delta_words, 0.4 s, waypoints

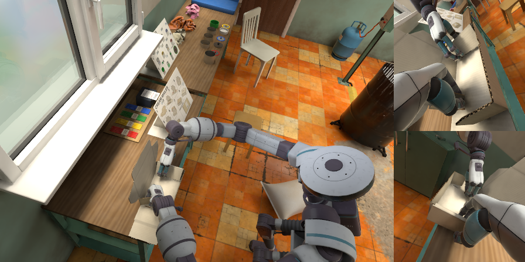R -2 1288 765, -1 100 1, -36 1 -93, 47, tips 21 39 152, 30 105 155, 6 109 155. L -73 1305 563, -31 95 -3, 16 2 -99, 0, tips 21 -44 152, 26 -60 153, 6 -61 153. Base. Camera 1328, 10 77 63, 99 -13 0

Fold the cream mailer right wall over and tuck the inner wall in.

R left 1 down 1 away 4 tipaway 0 close 2t500500500i500497500m500499500 L down 16 near 1 tipnear 1 tipright 1t504473489i503516493m501508496 B500500500
